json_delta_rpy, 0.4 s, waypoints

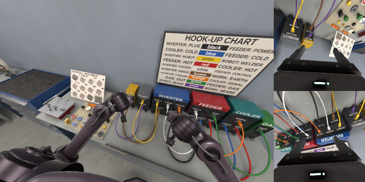R 461 -100 1178, 70 -12 -71, 26 96 9, 100. L 478 249 1178, 60 37 -71, -48 88 5, 100. Base. Camera 135 27 1608, 71 24 -66, 32 -95 0

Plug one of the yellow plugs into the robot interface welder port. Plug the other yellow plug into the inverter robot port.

{"done": true}
